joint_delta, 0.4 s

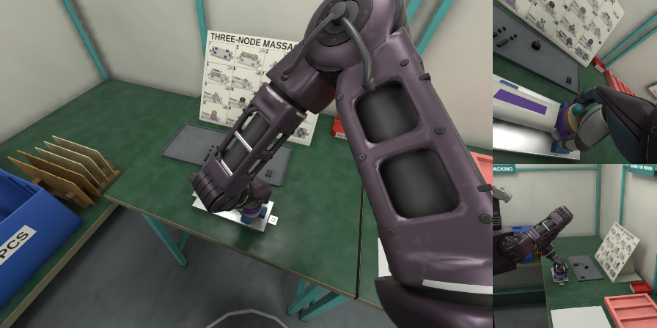R joints 117 2 -136 123 80 -75 163, 399 -56 851, -2 -2 -100, 66 -75 0, 47, tips 12 8 105, 20 67 105, 6 67 105, -9 36 47, -18 35 43. Torso joints 598. Base. Camera 125 -11 1317, 65 -8 -76, -12 -99 0

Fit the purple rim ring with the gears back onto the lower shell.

R481493490493486504510485t505544486i498478494m498479493r500499500l500500500 T499 B500500500
